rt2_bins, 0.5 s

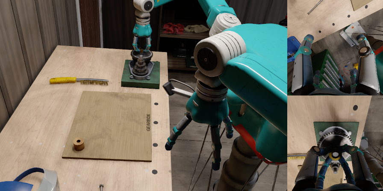R 296 -525 1015, 0 0 -100, -44 90 0, 24, tips 0 -18 122, 19 0 122, 0 20 122, -19 0 122. L 389 229 1183, 0 0 -100, 0 -100 0, 126, tips 0 73 123, 73 0 123, 0 -73 123, -73 0 123. Camera 655 617 1628, -26 -76 -59, -96 28 5

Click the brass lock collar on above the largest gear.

0 128 128 118 128 128 128 236 128 128 129 128 129 127 128 128 128 128 129 128 128 128 128 128 128 128 0 128 128 128 128 128 128 128 128 128 128 128 128
